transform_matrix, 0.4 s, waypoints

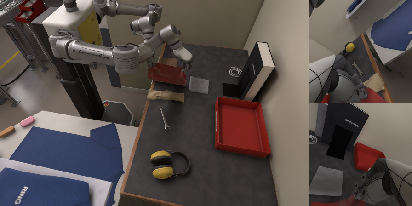R 709 -51 1111, 3 6 -100, 90 -44 0, 0, tips 17 45 135, 27 51 135, 7 54 137, -11 49 130. L 493 -50 1107, 14 2 -99, -17 99 0, 0, tips 17 -40 135, 18 -55 135, 7 -52 136, -11 -51 131. Base. Camera 689 -902 1820, -12 61 -78, 98 19 -1
right matrix: 0.441 0.897 0.027 0.709 0.895 -0.442 0.063 -0.051 0.069 -0.004 -0.998 1.111; gripper: 0.000; thumb: 0.017 0.045 0.135; index: 0.027 0.051 0.135; middle: 0.007 0.054 0.137; ring: -0.011 0.049 0.130
left matrix: -0.976 -0.172 0.136 0.493 -0.170 0.985 0.024 -0.050 -0.138 0.001 -0.990 1.107; gripper: 0.000; thumb: 0.017 -0.040 0.135; index: 0.018 -0.055 0.135; middle: 0.007 -0.052 0.136; ring: -0.011 -0.051 0.131
base: 0.000 0.000 0.000

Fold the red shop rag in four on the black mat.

right matrix: 0.440 0.898 0.026 0.710 0.896 -0.441 0.061 -0.072 0.066 -0.004 -0.998 1.075; thumb: 0.021 0.071 0.124; index: 0.021 0.038 0.129; middle: 0.006 0.044 0.132; ring: -0.011 0.048 0.129
left matrix: -0.976 -0.171 0.138 0.493 -0.170 0.985 0.021 -0.070 -0.139 -0.003 -0.990 1.072; thumb: 0.020 -0.068 0.124; index: 0.021 -0.038 0.129; middle: 0.006 -0.044 0.131
